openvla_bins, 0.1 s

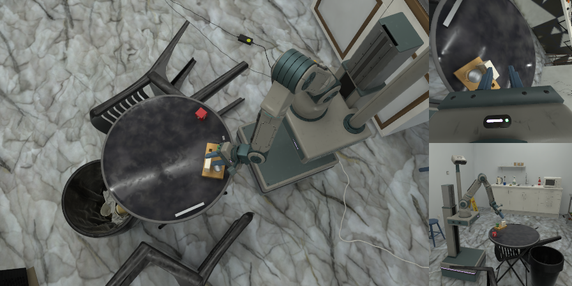R -12 66 1254, -75 16 64, -56 -68 -48, 34. Base. Camera 2058, 1 -32 -95

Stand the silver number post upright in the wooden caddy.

124 139 126 149 119 107 80 128 128 128
